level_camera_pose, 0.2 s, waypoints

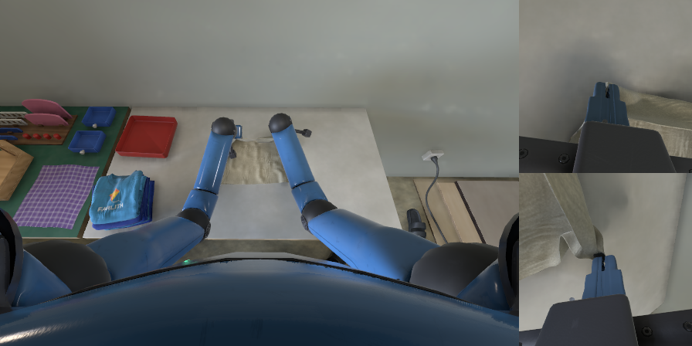R 117 732 575, 22 84 49, 1 -51 86, 2. L -114 732 577, 1 83 56, 100 0 -1, 2. Base. Camera 813, 0 88 47, 100 0 0
R529683394522584549501449586002 L471683394501583556600500499002 B500500500

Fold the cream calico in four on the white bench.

R529678390522586546501453588003 L471679391501585553600500499004
